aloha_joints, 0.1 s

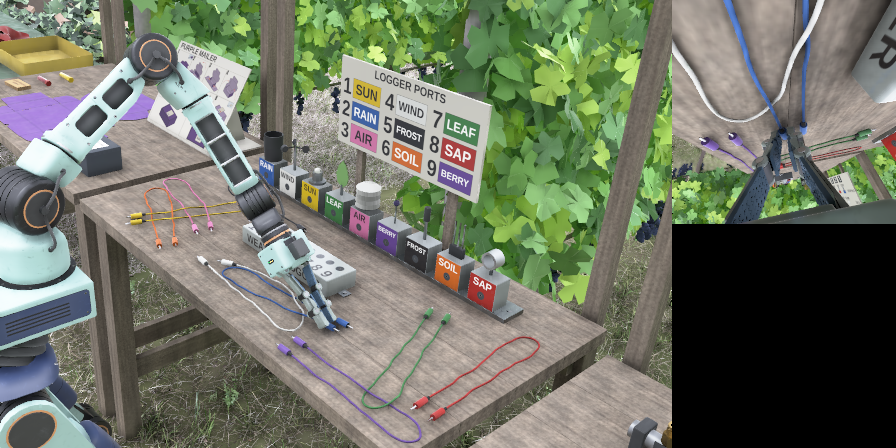R joints -12 50 -34 113 -67 17 -44, 496 -310 29, 13 -68 -72, 98 19 0, 11. Torso joints 368. Base. Camera -388 -1300 922, 60 66 -45, 75 -66 5
[-0.216, 0.878, -0.598, 1.965, -1.173, 0.294, -0.772, 0.08, 0.368, 0.000, 0.000, 0.000]

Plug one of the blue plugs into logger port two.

[-0.147, 0.762, -0.518, 1.975, -1.088, 0.341, -0.859, 0.00, 0.368, 0.000, 0.000, 0.000]
